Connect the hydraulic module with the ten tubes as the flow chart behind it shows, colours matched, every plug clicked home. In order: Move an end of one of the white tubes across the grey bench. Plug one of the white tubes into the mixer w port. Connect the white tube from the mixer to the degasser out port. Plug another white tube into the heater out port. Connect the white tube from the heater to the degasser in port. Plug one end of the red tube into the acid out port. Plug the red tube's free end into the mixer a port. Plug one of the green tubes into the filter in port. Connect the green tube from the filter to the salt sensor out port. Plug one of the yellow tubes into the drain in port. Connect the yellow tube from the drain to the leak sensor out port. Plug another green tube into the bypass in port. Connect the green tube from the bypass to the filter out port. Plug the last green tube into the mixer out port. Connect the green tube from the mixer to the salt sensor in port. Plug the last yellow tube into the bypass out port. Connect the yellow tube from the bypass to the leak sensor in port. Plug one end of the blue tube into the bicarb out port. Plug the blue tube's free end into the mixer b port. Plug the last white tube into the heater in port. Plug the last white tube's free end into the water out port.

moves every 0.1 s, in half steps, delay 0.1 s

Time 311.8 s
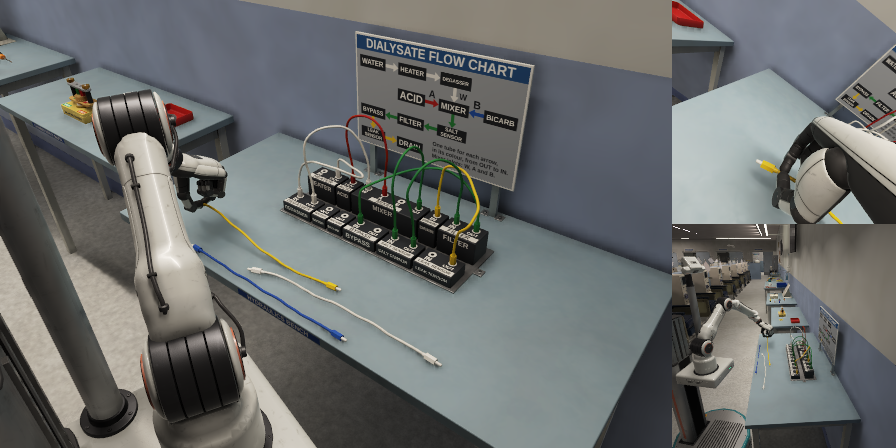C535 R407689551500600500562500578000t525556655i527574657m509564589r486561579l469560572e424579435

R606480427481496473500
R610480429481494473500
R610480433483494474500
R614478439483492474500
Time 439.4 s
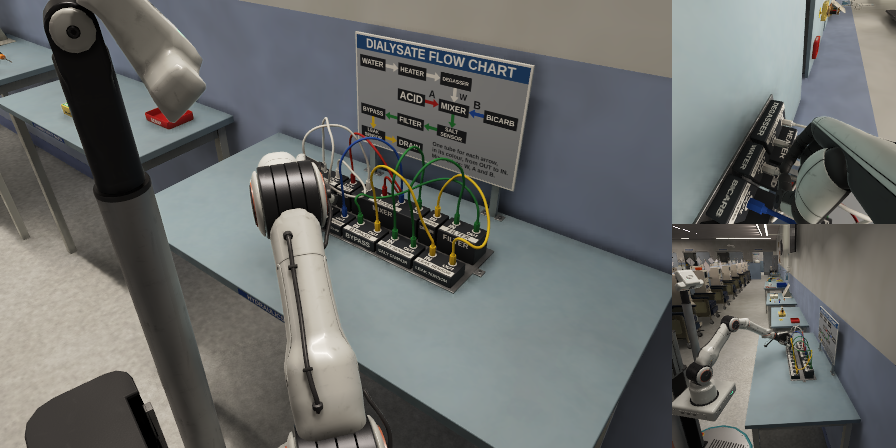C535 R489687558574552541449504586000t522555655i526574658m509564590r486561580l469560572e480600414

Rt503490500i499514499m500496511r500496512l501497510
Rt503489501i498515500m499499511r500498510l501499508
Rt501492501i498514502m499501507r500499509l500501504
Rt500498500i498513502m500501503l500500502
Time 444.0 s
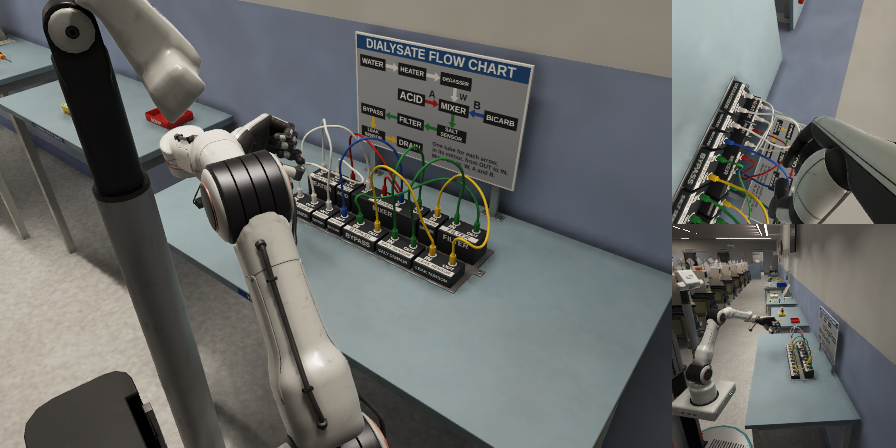C535 R477646524591541509490500599009t525545654i525589657m509562605r485557593l469556584e469587397

hold
hold
hold
hold
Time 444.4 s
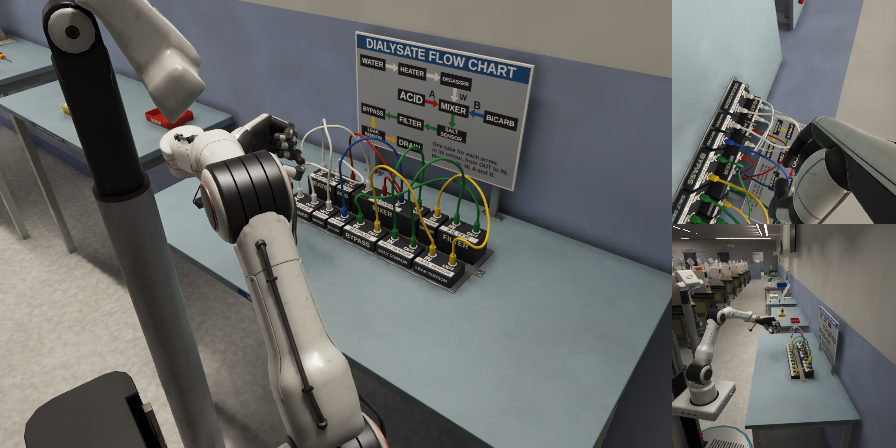C535 R477646524591541509490500599009t525545654i525589657m509562605r485557593l469556584e469587397

done
